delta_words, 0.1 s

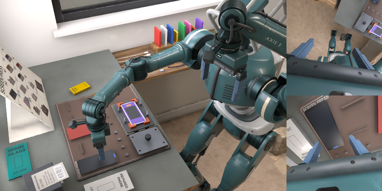R -179 865 733, 1 100 1, -22 -1 97, 81. L 207 500 648, 0 100 0, -56 0 83, 110. Base. Camera 936, -1 64 77, 100 2 0

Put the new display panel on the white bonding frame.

R left 10 down 17 near 17 ccw 8 L near 1 tipaway 0 B500500500
